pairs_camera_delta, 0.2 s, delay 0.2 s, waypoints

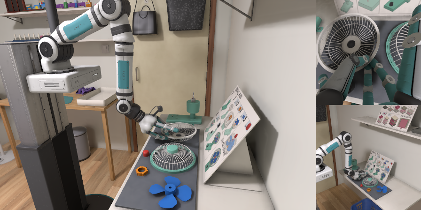R 36 152 963, 75 61 24, -57 79 -21, 1, tips 0 -9 147, 113 -37 129, 7 6 149, -6 5 150, -111 -36 131. Base. Camera 1405, -3 -94 -33

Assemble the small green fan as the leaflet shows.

position x=+0 y=-17 z=-6 rotation rx=-0.2 ry=+0.3 rz=+0.4 grip=+32 thumb thumb_x=+0 thumb_y=+32 thumb_z=-26 index index_x=-10 index_y=+3 index_z=+9 middle middle_x=-20 middle_y=-25 middle_z=-27 ring ring_x=+19 ring_y=-25 ring_z=-27 little little_x=+9 little_y=+3 little_z=+7 | base forward=+0 left=+0 turn_left=+0.0
